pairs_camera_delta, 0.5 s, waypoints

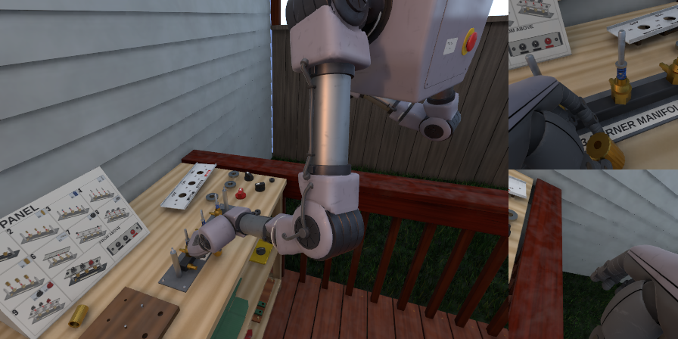R 330 -210 1158, 5 87 49, -64 -35 69, 96, tips 15 -12 123, 26 105 124, 5 106 125, -16 106 122, -40 102 103. L -135 255 862, 27 58 77, 92 8 -38, 14, tips 15 -26 124, 22 -67 125, 5 -44 66, -12 -42 58, -27 -39 53. Base. Camera 686, -4 -87 -49

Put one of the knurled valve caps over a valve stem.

R: position x=+0 y=+0 z=+0 thumb thumb_x=+0 thumb_y=+0 thumb_z=+0 | L: position x=+0 y=-10 z=-6 rotation rx=+0.1 ry=+0.0 rz=+0.0 grip=-3 thumb thumb_x=+1 thumb_y=-2 thumb_z=+0 index index_x=+0 index_y=+2 index_z=+0 middle middle_x=+0 middle_y=+0 middle_z=+3 ring ring_x=+0 ring_y=+1 ring_z=+4 little little_x=+0 little_y=+0 little_z=+3 | base forward=+0 left=+0 turn_left=+0.0
